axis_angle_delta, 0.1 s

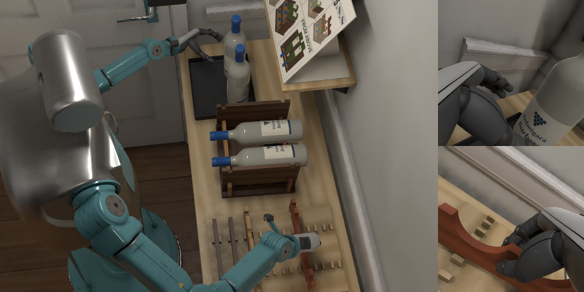R 544 -368 79, 7 19 -98, 96 -26 2, 7, tips 15 36 125, 24 57 126, 7 58 125. L 556 369 121, 72 -56 -41, -62 -79 0, 87, tips 15 4 124, 21 -98 126, 4 -98 125. Base. Camera 130 -742 1671, 17 43 -89, 93 -37 0

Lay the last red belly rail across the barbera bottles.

right position: 0.1 0.3 2.9; rotation: 0.07 -0.99 0.13 0.1; gripper: 0.0; thumb: 0.1 1.2 -0.4; index: -0.1 -0.7 -0.2; middle: -0.1 -0.5 -0.2
left position: 0.0 0.0 0.0; rotation: 0.33 -0.66 0.68 0.1; gripper: 8.8; thumb: 0.0 0.0 0.0; index: 0.0 -0.1 0.0; middle: 0.0 0.1 0.0
base: 0.0 0.0 0.0
